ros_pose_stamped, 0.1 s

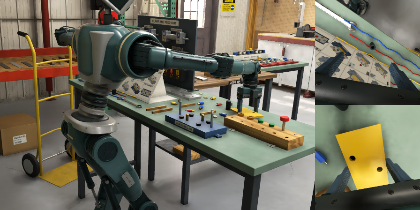R 604 -303 27, -1 -2 -100, 98 -20 0, 84. L 281 361 173, -1 0 -100, -32 95 0, 110. Base. Camera -679 -1328 506, 57 77 -28, 81 -59 3
right_pose: {position: {x: 0.6040, y: -0.3030, z: 0.0272}, orientation: {x: 0.776, y: 0.631, z: -0.009, w: 0.005}}
right_gripper: {position: 0.0838}
left_pose: {position: {x: 0.2809, y: 0.3607, z: 0.1726}, orientation: {x: 0.162, y: -0.987, z: 0.000, w: 0.004}}
left_gripper: {position: 0.1100}
base: {forward: 0.0000, left: 0.0000, turn_left: 0.000}

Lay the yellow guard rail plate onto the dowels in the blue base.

right_pose: {position: {x: 0.5781, y: -0.3004, z: 0.0692}, orientation: {x: 0.770, y: 0.638, z: -0.005, w: 0.004}}
right_gripper: {position: 0.0738}
left_pose: {position: {x: 0.2799, y: 0.3611, z: 0.1728}, orientation: {x: 0.162, y: -0.987, z: 0.000, w: 0.003}}
base: {forward: -0.0002, left: -0.0001, turn_left: 0.000}
